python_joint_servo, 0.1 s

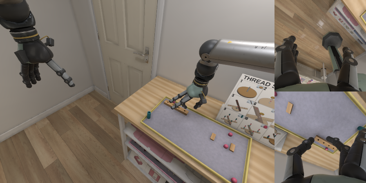R joints 114 28 -120 81 -75 24 46, 615 -216 145, 0 0 -100, -8 100 0, 33, tips 0 -26 145, 23 102 130, 0 25 146, -23 102 129. L joints -15 143 25 103 -76 49 -141, 470 370 354, 0 0 -100, 0 -100 0, 126, tips 0 76 145, 23 -74 147, 0 -74 147, -23 -74 147. Torso joints 726. Base. Camera 141 14 613, 77 9 -64, 12 -99 0
right.servo_j([1.986, 0.481, -2.099, 1.411, -1.303, 0.412, 0.809])
right.gripper.move(0.033)
right.move_thumb(0.000, -0.026, 0.145)
right.move_index(0.023, 0.102, 0.130)
right.move_middle(0.000, 0.025, 0.146)
right.move_ring(-0.023, 0.102, 0.129)
left.servo_j([-0.256, 2.500, 0.435, 1.792, -1.325, 0.862, -2.469])
left.gripper.move(0.126)
left.move_thumb(0.000, 0.076, 0.145)
left.move_index(0.023, -0.074, 0.147)
left.move_middle(0.000, -0.074, 0.147)
left.move_ring(-0.023, -0.074, 0.147)
torso.move(0.726)
base.move(0.000, 0.000, 0.000)

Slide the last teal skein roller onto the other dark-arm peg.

right.servo_j([1.985, 0.488, -2.101, 1.411, -1.300, 0.411, 0.804])
right.move_index(0.023, 0.104, 0.129)
right.move_middle(0.000, 0.024, 0.146)
right.move_ring(-0.023, 0.102, 0.130)
left.servo_j([-0.259, 2.506, 0.441, 1.792, -1.325, 0.863, -2.461])
base.move(-0.006, 0.024, 0.075)
